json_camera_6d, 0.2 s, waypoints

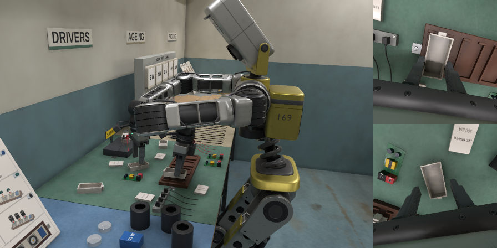R -197 138 1225, -4 95 30, -49 -28 83, 58. L -29 173 1111, -17 93 31, 22 -27 94, 39. Base. Camera 545, 4 -96 -29
{"right": {"position": [-0.197, 0.138, 1.225], "rotation": [-0.870, 0.112, -0.479, -0.491, -0.277, 0.826], "gripper": 0.058}, "left": {"position": [-0.029, 0.173, 1.111], "rotation": [-0.961, -0.230, 0.153, 0.215, -0.274, 0.937], "gripper": 0.039}, "base": [0.000, 0.000, 0.000]}

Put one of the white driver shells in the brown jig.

{"right": {"position": [-0.199, 0.151, 1.229], "rotation": [-0.870, 0.113, -0.480, -0.491, -0.277, 0.826], "gripper": 0.058}, "left": {"position": [-0.028, 0.179, 1.114], "rotation": [-0.960, -0.236, 0.152, 0.216, -0.277, 0.936], "gripper": 0.033}, "base": [0.000, 0.000, 0.000]}
